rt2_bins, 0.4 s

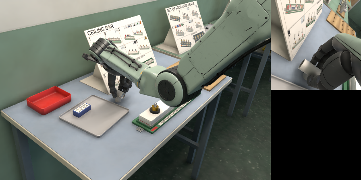R 634 -241 47, -1 0 -100, -5 -100 0, 23, tips 20 33 149, 31 76 150, 8 76 150, -14 52 67. Base. Camera 57 527 624, 47 -73 -50, -82 -57 7

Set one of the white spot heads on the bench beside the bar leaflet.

0 129 128 126 128 128 128 237 128 128 128 128 129 128 129 129 129 128 128 128 128 128 128
